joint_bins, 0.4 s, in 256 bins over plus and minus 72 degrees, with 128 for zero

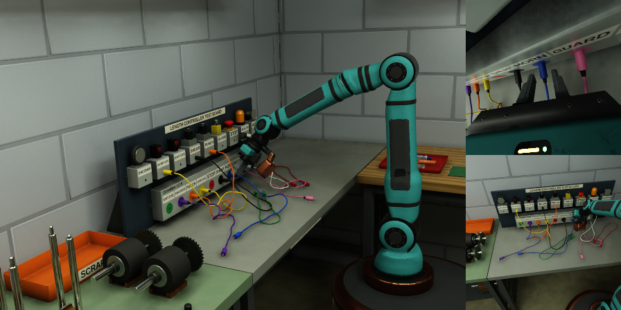R joints -15 -3 122 32 32 165, 660 222 70, 44 40 -80, 20 -91 -35, 32. Camera -695 1761 668, 64 -72 -25, -75 -65 -5

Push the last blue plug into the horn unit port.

125 117 124 121 147 126 75
